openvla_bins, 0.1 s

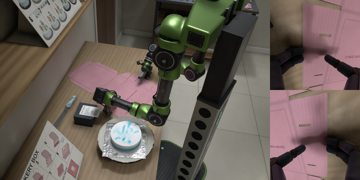R 61 -68 1872, -16 83 54, 55 -38 75, 49, tips 0 -31 130, 12 35 133, -12 35 133. L -138 119 1653, 6 62 79, 57 -67 48, 49, tips 0 31 129, 12 -35 133, -12 -35 133. Base. Camera 1221, 5 -74 -68

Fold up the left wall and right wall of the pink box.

128 125 124 128 128 128 70 128 128 128 128 127 128 128 128 128 129 124 125 128 128 128 70 128 128 128 128 129 128 128 129 128 128 128 128
